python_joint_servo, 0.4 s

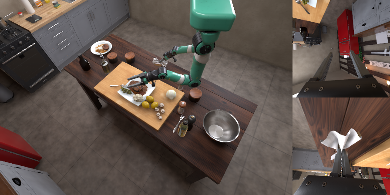R joints 15 -20 88 -5 -30 9, 268 -283 976, 58 -20 -79, 35 94 2, 2. L joints 10 -8 128 0 -50 0, 433 276 1284, 93 16 -34, -17 99 0, 58. Torso joints 587. Base. Camera 159 923 2119, 14 -54 -83, -99 -16 -6
right.servo_j([0.266, -0.356, 1.538, -0.083, -0.520, 0.156])
right.gripper.move(0.002)
left.servo_j([0.176, -0.140, 2.235, 0.004, -0.873, -0.003])
left.gripper.move(0.058)
torso.move(0.587)
base.move(0.000, 0.000, 0.000)

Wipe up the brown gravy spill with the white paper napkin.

right.servo_j([0.247, -0.218, 1.175, -0.359, -0.341, 0.500])
right.gripper.move(0.000)
